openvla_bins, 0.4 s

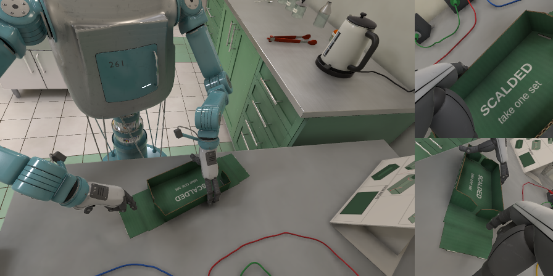R -256 190 628, -20 63 75, 97 1 25, 72, tips 15 -12 123, 16 105 123, 6 44 74. L -23 138 783, -27 55 79, -39 -81 44, 96, tips 15 37 106, 21 -131 107, 4 -130 109. Base. Camera 695, 14 -66 -74

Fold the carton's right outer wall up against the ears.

92 144 126 138 130 106 192 128 128 128 128 128 128 128 128 128 128 128 128 128 128 128 255 128 128 129 128 128 128 128 128 128 128 128 128
